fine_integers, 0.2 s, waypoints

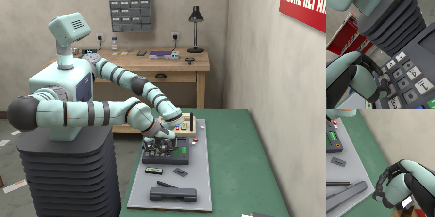R 496 -360 215, 0 0 -100, 91 42 0, 0, tips 15 33 90, 17 43 91, 6 37 57. L 406 -119 52, 0 0 -100, 99 11 0, 5, tips 15 -26 91, 15 -49 92, 5 -38 53. Base. Camera 578 -1141 756, -10 90 -43, 99 10 -3
49568,-35983,21463,-16907,-26461,-17,0,1460,3340,9004,1709,4255,9121,573,3696,5694,40565,-11891,5167,-20952,-23359,-6,501,1479,-2560,9059,1514,-4875,9220,542,-3767,5280,0,0,0

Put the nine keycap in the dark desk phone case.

49590,-35972,21454,-16904,-26462,-16,0,1524,3536,8910,1687,4071,8987,573,3647,5617,40649,-11936,4894,-20956,-23362,-10,0,1458,-3265,8750,1617,-4203,8875,541,-3770,5271,16,6,2
